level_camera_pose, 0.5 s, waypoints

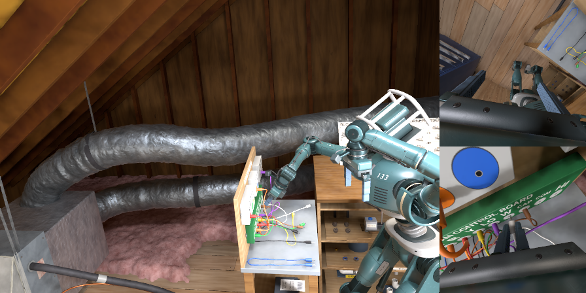R 146 908 1702, -51 82 25, 43 0 90, 13. L 399 590 1133, 0 100 0, -14 0 99, 110. Base. Camera 1038, -4 32 95, 99 11 0
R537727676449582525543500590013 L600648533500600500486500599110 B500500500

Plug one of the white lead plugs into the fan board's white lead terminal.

R535737676444582512522500598000 B499500500
